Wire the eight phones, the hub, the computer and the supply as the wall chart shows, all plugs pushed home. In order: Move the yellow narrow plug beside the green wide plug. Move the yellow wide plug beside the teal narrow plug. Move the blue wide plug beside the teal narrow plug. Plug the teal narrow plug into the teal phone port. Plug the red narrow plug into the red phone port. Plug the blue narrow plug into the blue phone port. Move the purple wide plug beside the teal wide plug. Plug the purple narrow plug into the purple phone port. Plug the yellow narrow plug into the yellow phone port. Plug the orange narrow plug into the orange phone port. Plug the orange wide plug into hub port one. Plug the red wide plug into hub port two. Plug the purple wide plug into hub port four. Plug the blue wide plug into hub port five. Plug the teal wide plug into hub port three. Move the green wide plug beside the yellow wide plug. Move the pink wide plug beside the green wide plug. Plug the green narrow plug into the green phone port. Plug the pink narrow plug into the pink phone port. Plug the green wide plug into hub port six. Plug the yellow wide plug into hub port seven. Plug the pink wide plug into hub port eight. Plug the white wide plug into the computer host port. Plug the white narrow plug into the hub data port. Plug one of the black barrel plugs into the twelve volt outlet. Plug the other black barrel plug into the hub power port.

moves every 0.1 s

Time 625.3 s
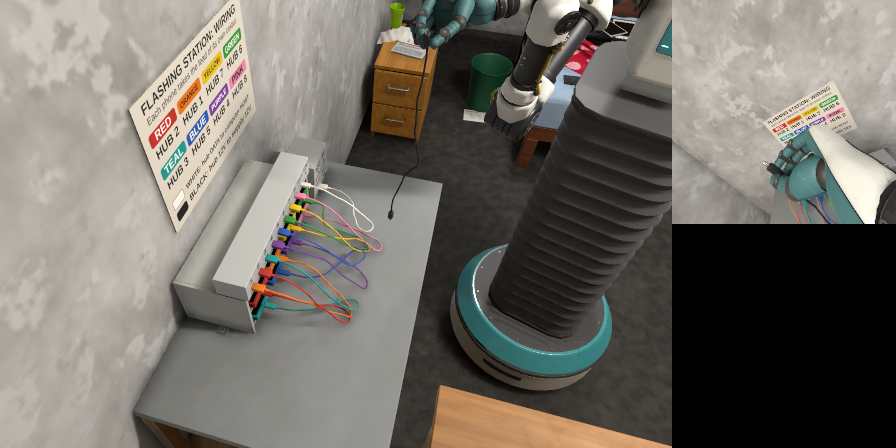C550 R534603428449528419415496552005t517533625i522555625m504550621r490540566l479539559e596668467

B527513508
B523511507
B518509506
B513506505
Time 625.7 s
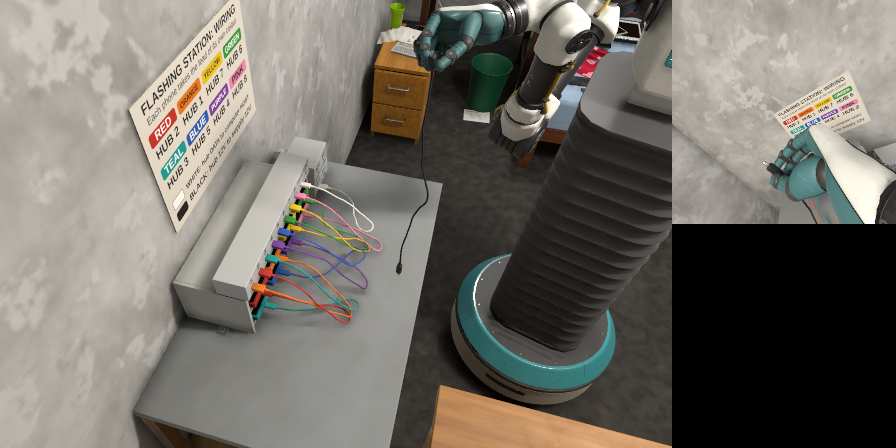C550 R535603413451528418414496550005t517533625i522555625m504550621r490540566l479539559e595668454

B508503503
hold
hold
hold
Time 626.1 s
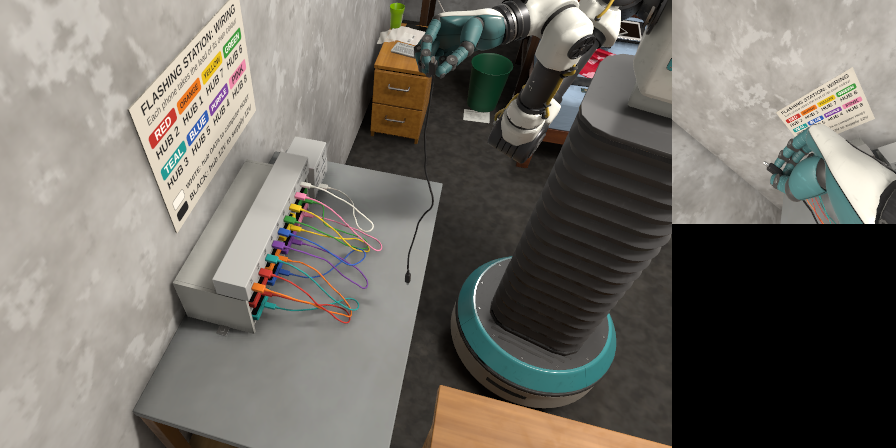C550 R534603410452528417413497550005t517533625i522555625m504550621r490540566l479539559e595668451

hold
hold
hold
hold
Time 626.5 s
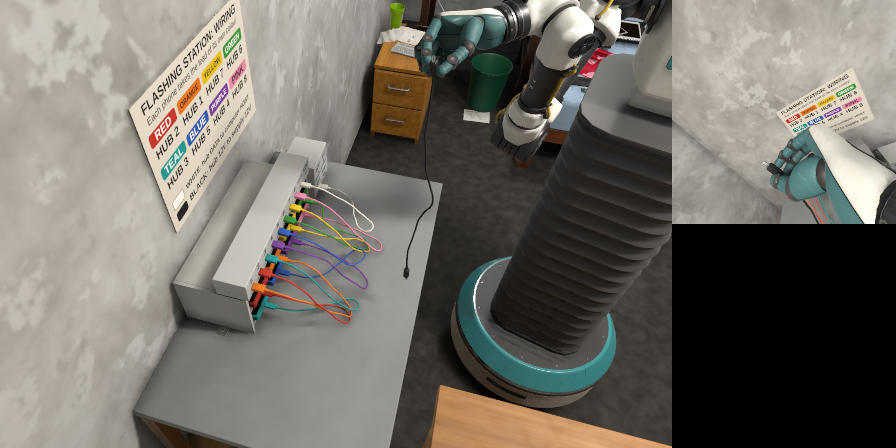C550 R535603410452528417413496550005t517533625i522555625m504550621r490540566l479539559e595668451

hold
hold
hold
hold
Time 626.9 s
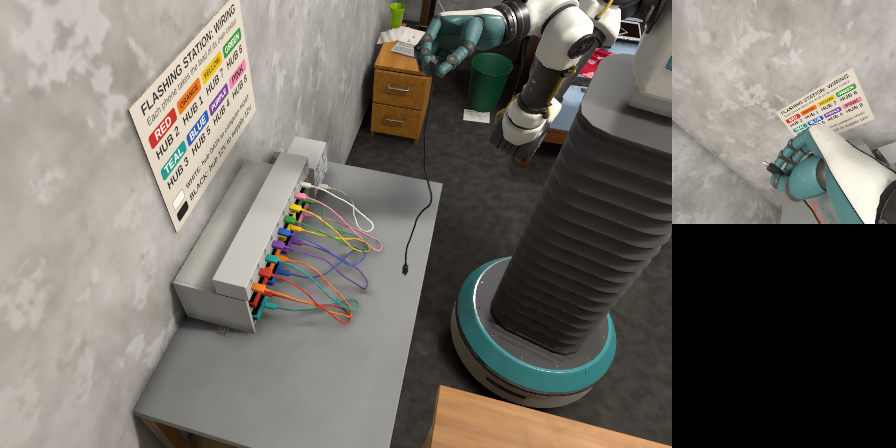C550 R534603410452528417413496550005t517533625i522555625m504550621r490540566l479539559e595668451

hold
hold
hold
hold
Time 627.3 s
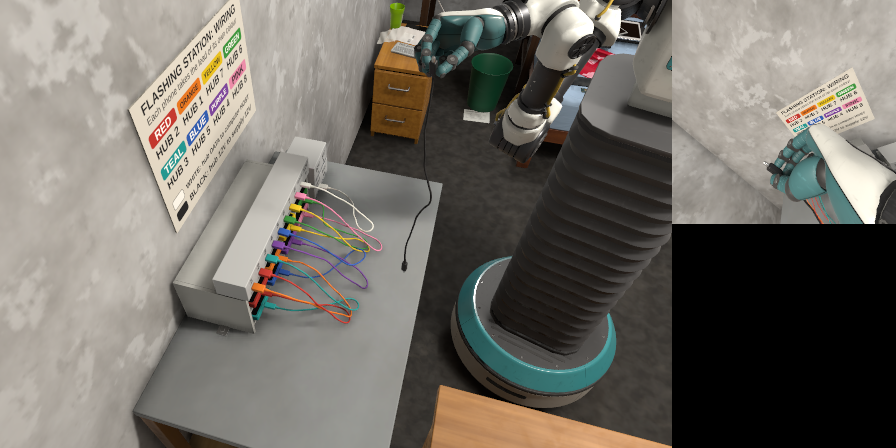C550 R534603410452528417413496550005t517533625i522555625m504550621r490540566l479539559e595668451

hold
hold
hold
hold
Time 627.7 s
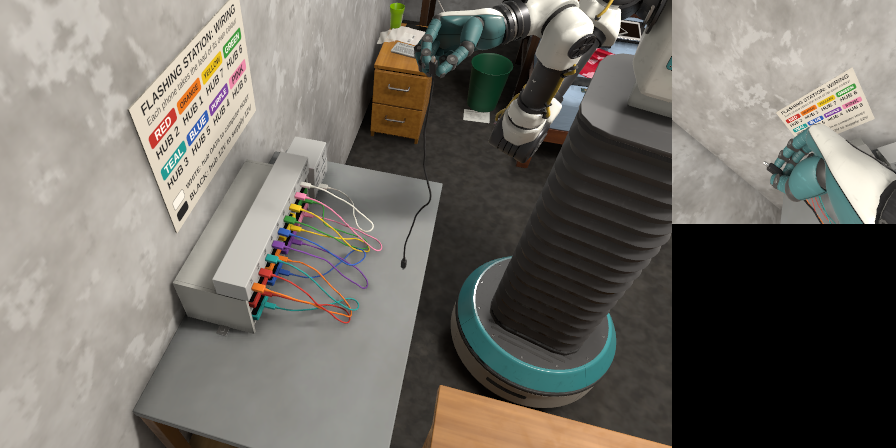C550 R534603410452528417413496550005t517533625i522555625m504550621r490540566l479539559e595668451

hold
hold
hold
hold
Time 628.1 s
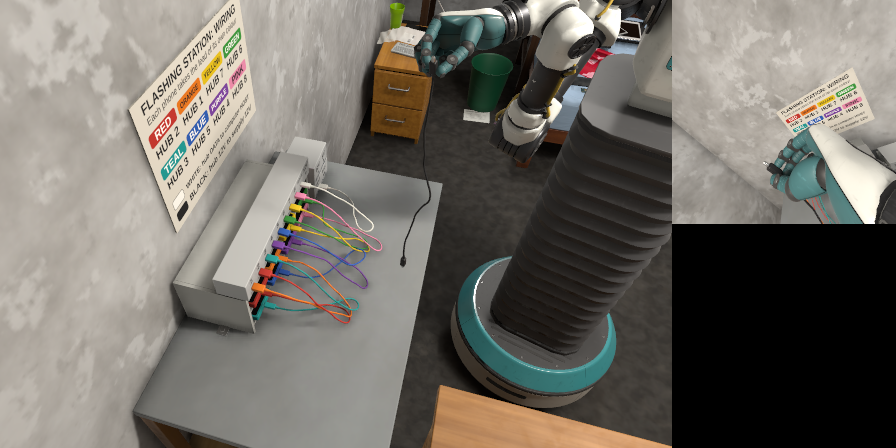C550 R534603410452528417413496550005t517533625i522555625m504550621r490540566l479539559e595668451

hold
hold
hold
hold
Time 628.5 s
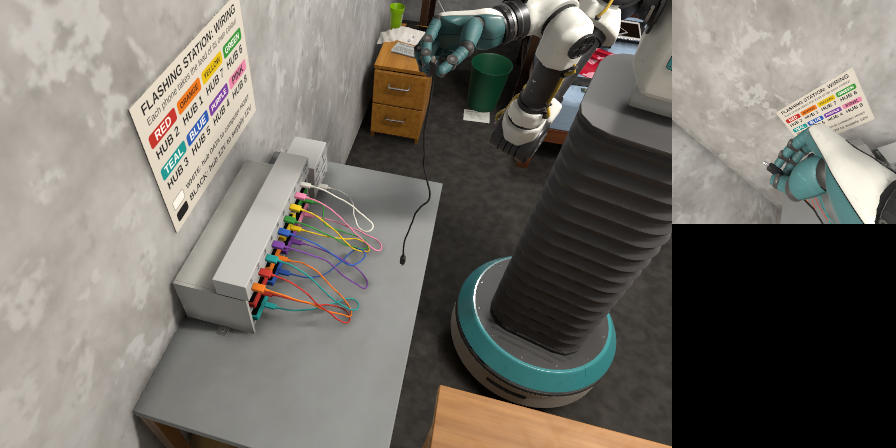C550 R534603410452528417413496550005t517533625i522555625m504550621r490540566l479539559e595668451

hold
hold
hold
hold
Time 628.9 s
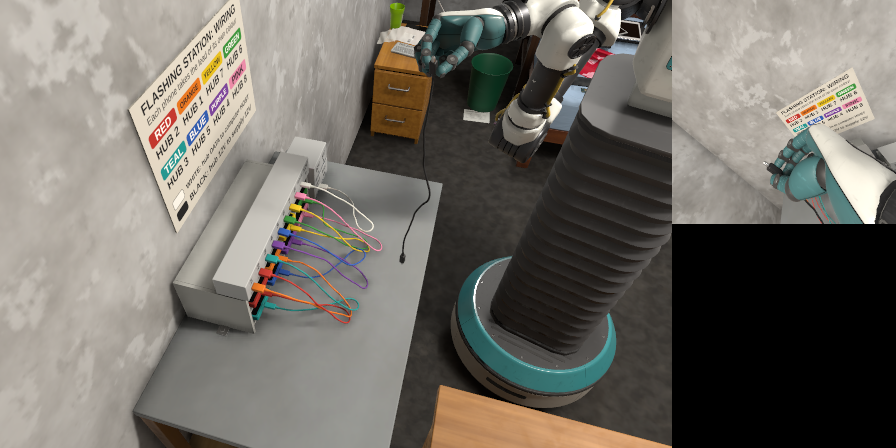C550 R534603410452528417413496550005t517533625i522555625m504550621r490540566l479539559e595668451

hold
hold
hold
hold
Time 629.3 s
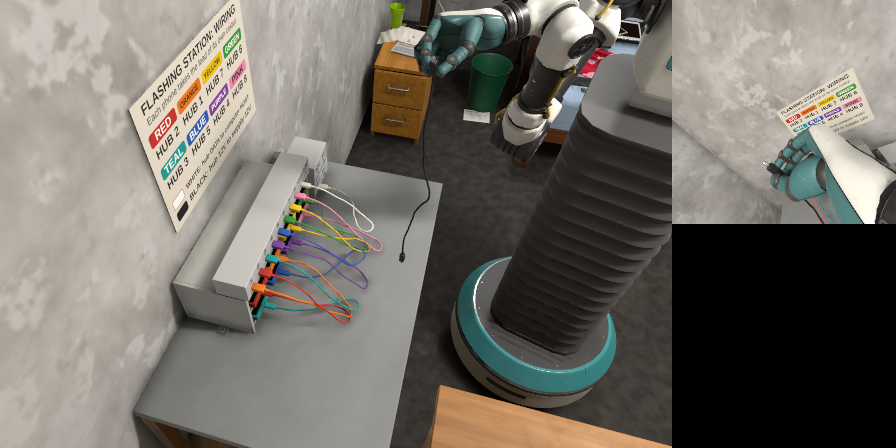C550 R534603410452528417413496550005t517533625i522555625m504550621r490540566l479539559e595668451

hold
hold
hold
hold
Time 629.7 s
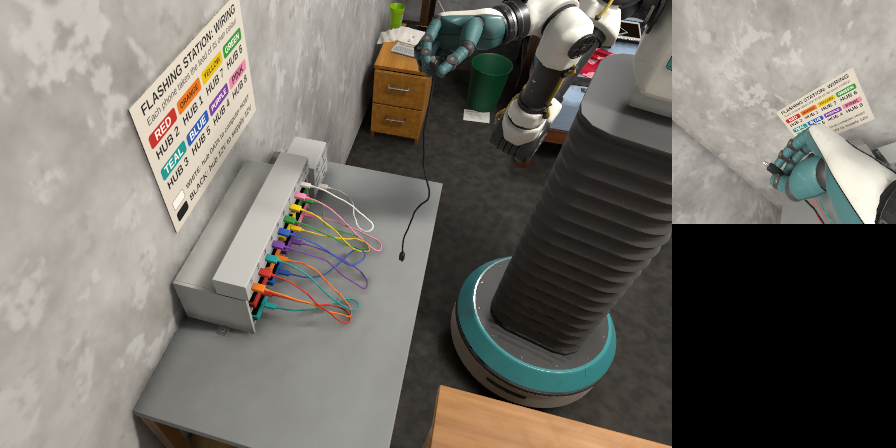C550 R534603410452528417413496550005t517533625i522555625m504550621r490540566l479539559e595668451

hold
hold
hold
hold
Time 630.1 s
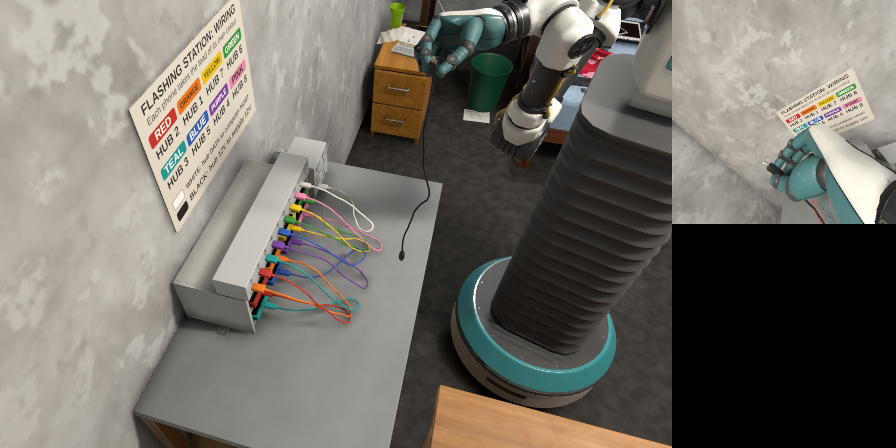C550 R534603410452528417413496550005t517533625i522555625m504550621r490540566l479539559e595668451

hold
hold
hold
hold
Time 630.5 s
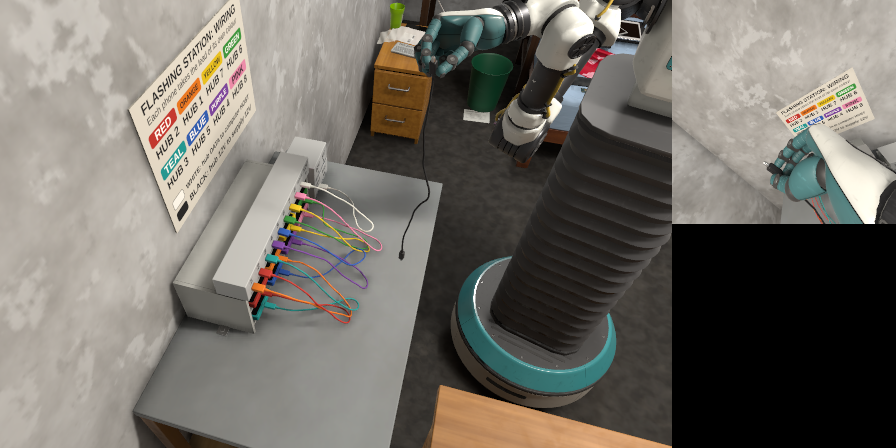C550 R534603410452528417413496550005t517533625i522555625m504550621r490540566l479539559e595668451

R501506501
R500515502
R499521502
R499523503
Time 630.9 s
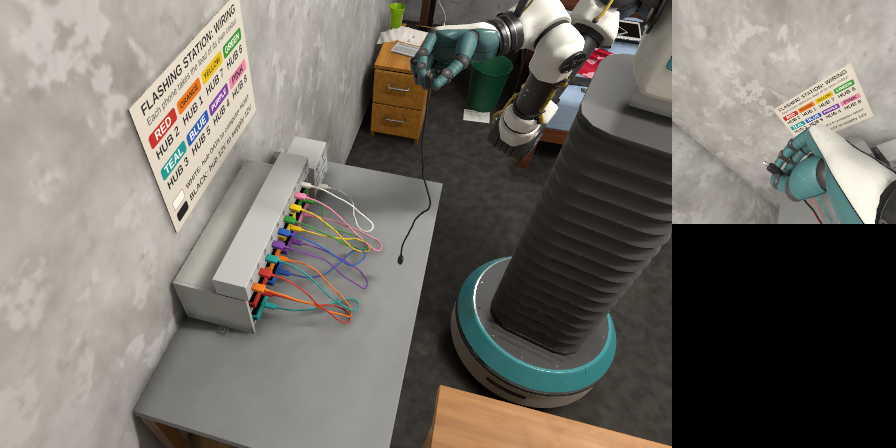C550 R534610411452528417413496550005t517533625i522555625m504550621r490540566l479539559e596672457

R499523503
R499523503
R499525504
R500526506501501500500
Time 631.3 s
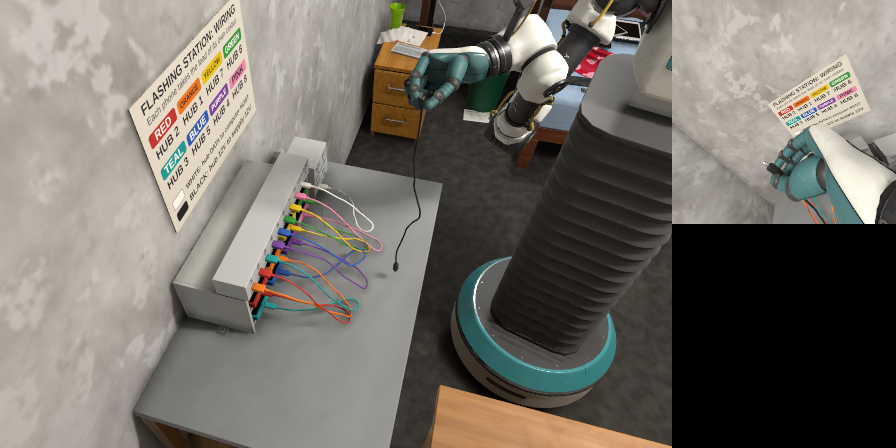C550 R532621412451528417413496550005t517533625i522555625m504550621r490540566l479539559e598679468

R503527511502503499500
R506527516503504498500
R508527522505506497500
R509527525506508496500
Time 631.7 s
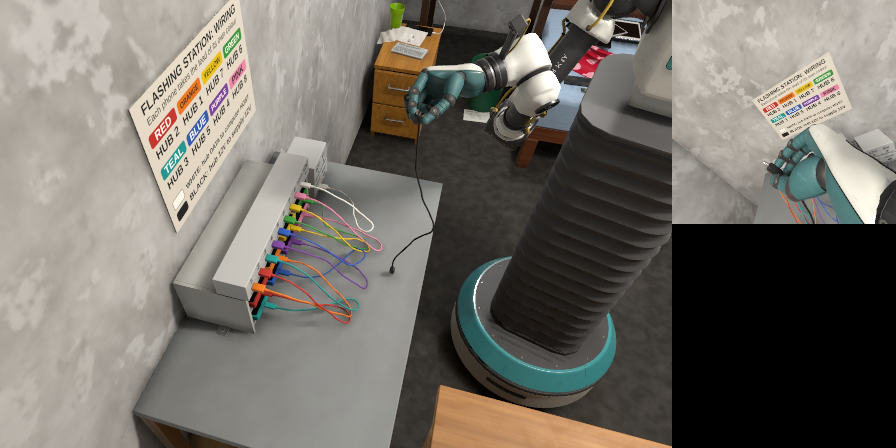C550 R534633420447535423417496556005t517533625i522555625m504550621r490540566l479539559e602684480

R510526526505509496500
R510527525505509496500
R510527525506509495500
R510527525506509495500
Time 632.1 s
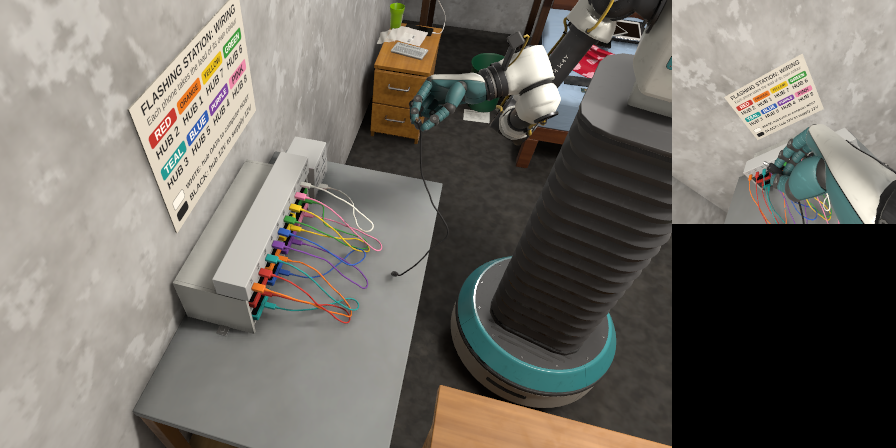C550 R538646432440544433425497566005t517533625i522555625m504550621r490540566l479539559e609688489

R509528525506508495500
R508528525506508495500
R508528525506509494500
R508529524505509493500
